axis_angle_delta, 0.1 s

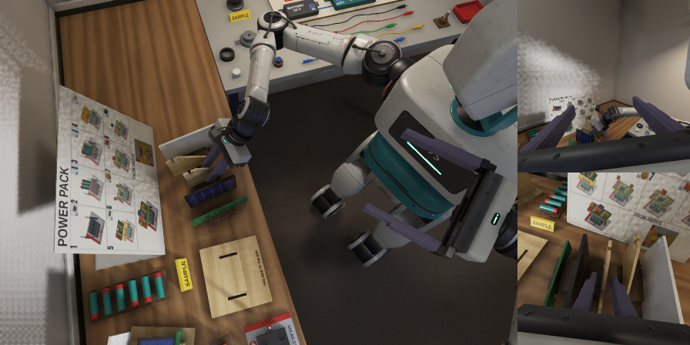R 534 -346 67, 56 -11 -82, -18 -98 0, 30. L 339 -9 437, 37 -93 -2, -90 -37 23, 128. Base. Camera 631 16 895, -24 -31 -92, -80 59 1

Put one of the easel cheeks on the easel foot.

right position: 0.2 -0.1 -0.8; rotation: 0.13 -0.99 0.05 0.1; gripper: 0.0
